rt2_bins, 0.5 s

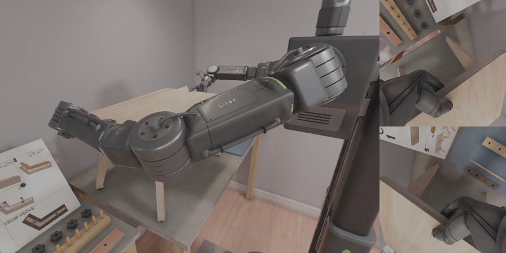R 617 -265 336, 21 98 1, 4 0 -100, 19, tips 16 23 104, 19 55 106, 3 54 106, -11 54 103, -23 53 92. L 615 253 339, 22 -97 1, -5 0 100, 18, tips 15 -25 104, 18 -56 106, 5 -56 106, -11 -55 102, -23 -55 92. Base. Camera 72 670 605, 47 -79 -39, -86 -51 -1

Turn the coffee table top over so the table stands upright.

0 128 128 128 128 128 128 72 125 111 129 127 142 127 128 143 127 128 143 128 128 145 128 128 128 128 128 128 128 71 126 147 128 128 115 127 127 115 127 129 114 128 128 112 128 128 128 128
